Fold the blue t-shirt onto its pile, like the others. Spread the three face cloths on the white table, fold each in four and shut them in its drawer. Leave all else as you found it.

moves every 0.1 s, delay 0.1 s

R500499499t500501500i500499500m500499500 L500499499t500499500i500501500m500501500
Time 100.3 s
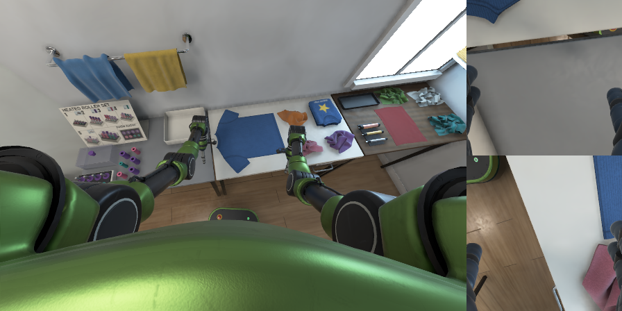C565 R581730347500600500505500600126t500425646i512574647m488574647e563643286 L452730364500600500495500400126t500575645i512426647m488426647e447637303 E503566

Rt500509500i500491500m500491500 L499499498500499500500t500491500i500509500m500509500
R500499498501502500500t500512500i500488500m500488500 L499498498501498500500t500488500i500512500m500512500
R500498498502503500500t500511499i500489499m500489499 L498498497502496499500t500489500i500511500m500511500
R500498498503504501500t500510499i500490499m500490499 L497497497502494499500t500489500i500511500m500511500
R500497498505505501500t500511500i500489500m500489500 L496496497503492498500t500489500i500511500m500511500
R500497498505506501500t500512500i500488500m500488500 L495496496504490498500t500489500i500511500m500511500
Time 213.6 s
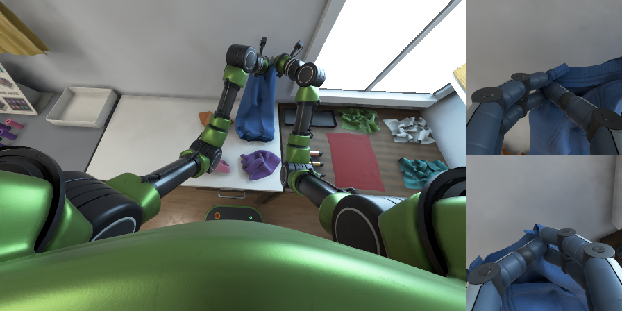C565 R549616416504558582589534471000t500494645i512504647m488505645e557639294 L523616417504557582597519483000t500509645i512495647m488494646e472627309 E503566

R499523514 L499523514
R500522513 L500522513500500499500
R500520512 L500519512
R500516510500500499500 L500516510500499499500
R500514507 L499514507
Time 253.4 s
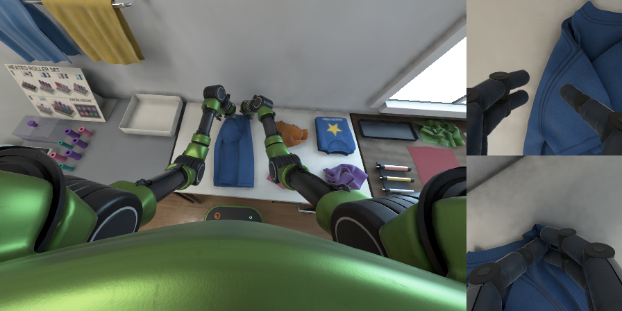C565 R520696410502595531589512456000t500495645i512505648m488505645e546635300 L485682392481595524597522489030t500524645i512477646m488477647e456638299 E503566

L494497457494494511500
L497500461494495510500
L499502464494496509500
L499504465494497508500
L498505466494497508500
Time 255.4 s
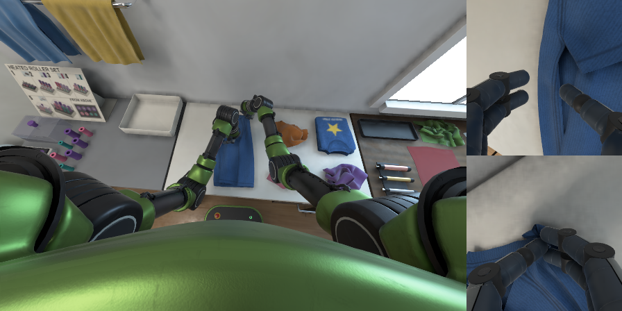C565 R520696410502595531589512456000t500495645i512505648m488505645e546635300 L481686359453588509587548486030t500524645i512477646m488477647e456647280 E503566

L501500500504520501500
L501499500504522502500
L501499500504523502500
L500500501504523502500
L500500502504523501500
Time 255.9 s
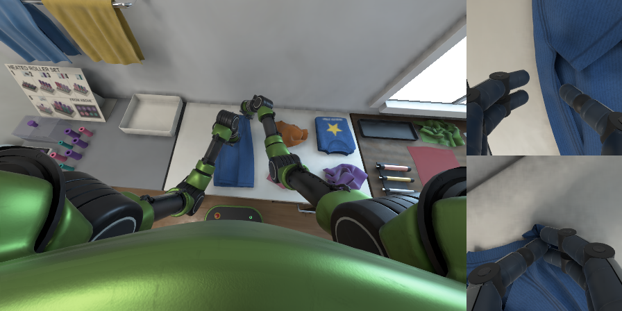C565 R520696410502595531589512456000t500495645i512505648m488505645e546635300 L482686360458586529577551462030t500524645i512477646m488477647e455648275 E503566

L500501501504523501500
L500500501504523501500
L500500502504523502500
L499500502504523502500
L499500503504522502500
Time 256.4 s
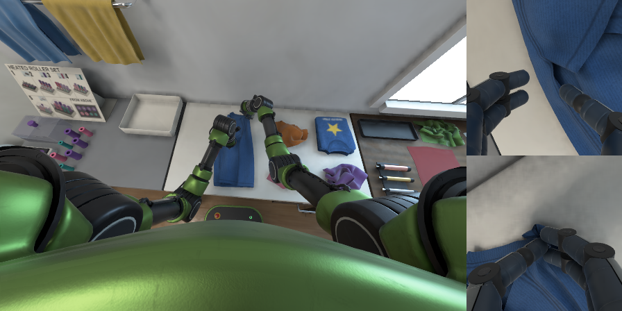C565 R520696410502595531589512456000t500495645i512505648m488505645e546635300 L483686361470582548557556440030t500524645i512477646m488477647e452650270 E503566

L499501502503522501500
L499501503503523501500
L499502503503522503500
L499503503504520504500
L500506503504519505500
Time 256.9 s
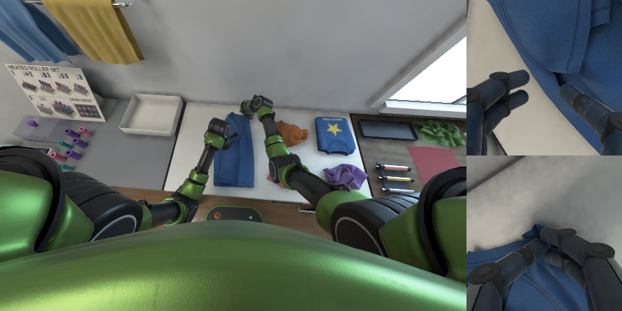C565 R520696410502595531589512456000t500495645i512505648m488505645e546635300 L482687363487579560532561427030t500524645i512477646m488477647e450651266 E503566

L500508504503518505500
L500511504502517505500
L500512504502516505500
L499511504502514504500
L499509503502511503500
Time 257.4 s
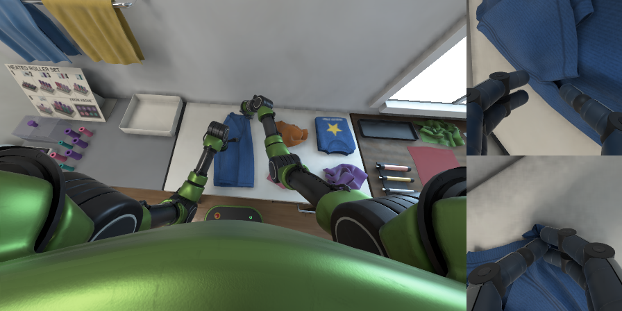C565 R520696410502595531589512456000t500495645i512505648m488505645e546635300 L483691366499576565506565425030t500524645i512477646m488477647e449651264 E503566

L499506502502508502500
L500504502501506502500
L500502503
L500501504
L500500506
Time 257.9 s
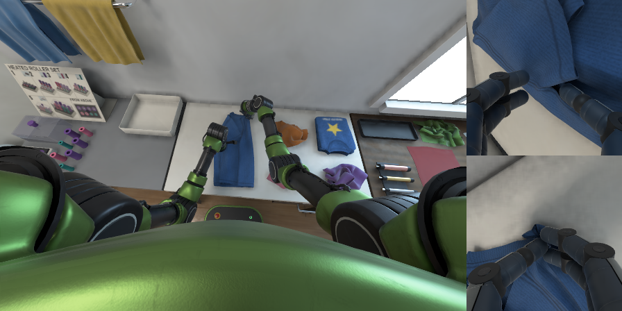C565 R520696410502595531589512456000t500495645i512505648m488505645e546635300 L483694367504575566496567426030t500524645i512477646m488477647e448651264 E503566

L501499508
L501499509
L501500509
L500500508
L500500506
